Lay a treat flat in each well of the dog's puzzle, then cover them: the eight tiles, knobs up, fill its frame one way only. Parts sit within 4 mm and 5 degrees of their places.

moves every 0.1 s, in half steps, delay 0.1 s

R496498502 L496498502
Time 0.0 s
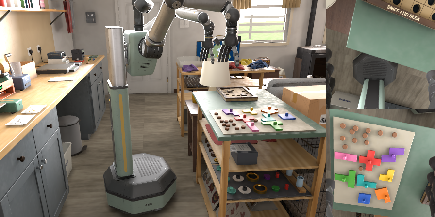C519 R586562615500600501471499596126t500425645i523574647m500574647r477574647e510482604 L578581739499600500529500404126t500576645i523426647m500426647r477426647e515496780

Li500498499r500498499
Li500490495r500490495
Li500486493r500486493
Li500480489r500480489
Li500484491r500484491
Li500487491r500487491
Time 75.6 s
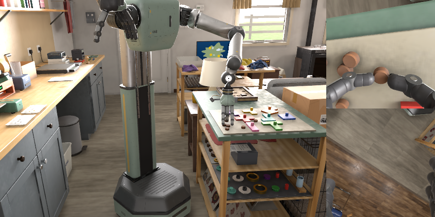C519 R453518502501600501574499568126t500425645i523574647m500574647r477574647e410438565 L582640597498599486517514598015t500518628i523403634m500485630r477406636e607531667

L519450563500502500500i500503502e527460559
L527472593i500503502r500501501
L534488616500502502500
L538496628
L538502632500502500500
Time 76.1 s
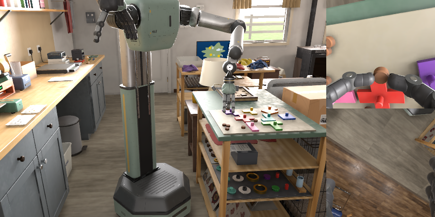C519 R453518502501600501574499568126t500425645i523574647m500574647r477574647e410438565 L588629617497599486518514597015t500518629i523409638m500485630r477409638e613522688

L534500630e492472622
L532500630500502500500
L532500630
L530500634502502500500
L528498632
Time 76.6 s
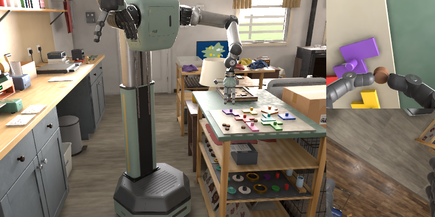C519 R453518502501600501574499568126t500425645i523574647m500574647r477574647e410438565 L597629653497599486520514597015t500518629i523409638m500485630r477409638e609515724

L526500633500502500500
L524500631500504500500
L522500631
L520500631
L520500633500502500500e439468563
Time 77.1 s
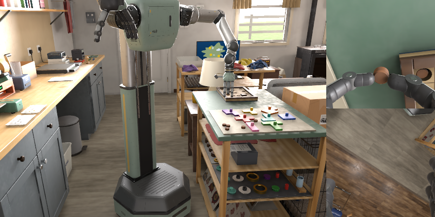C519 R453518502501600501574499568126t500425645i523574647m500574647r477574647e410438565 L605629689497599486522514596015t500518629i523409638m500485630r477409638e593506752

L518498629e439476555
L516500629500502500500
L514502627
L509514611502502500500
L508524586
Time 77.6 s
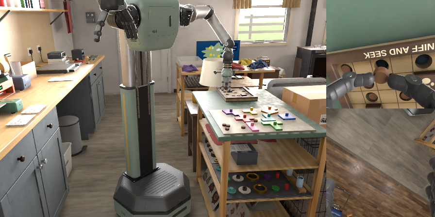C519 R453518502501600500574499568126t500425645i523574647m500574647r477574647e410438565 L610629725497599486524514596015t500518629i523409638m500485630r477409638e578498765

L505524552
L501516522
L498508508
hold
hold
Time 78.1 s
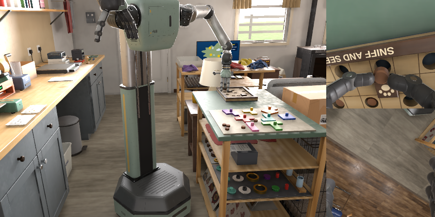C519 R453518502500600501574499568126t500425645i523574647m500574647r477574647e411438564 L611635738496599487525514596015t500518629i523409638m500485630r477409638e578498765

hold
hold
hold
L498500498
L496500496
hold
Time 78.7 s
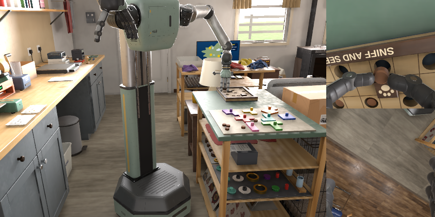C519 R453518502501600501574499568126t500425645i523574647m500574647r477574647e410438565 L611635738496599487525514596015t500518629i523409638m500485630r477409638e578499765

hold
hold
L500504502
L500510504i500499499m500502499r500499499
L500512502i500498498r500498498
L500512500t500499500i500497498r500497498
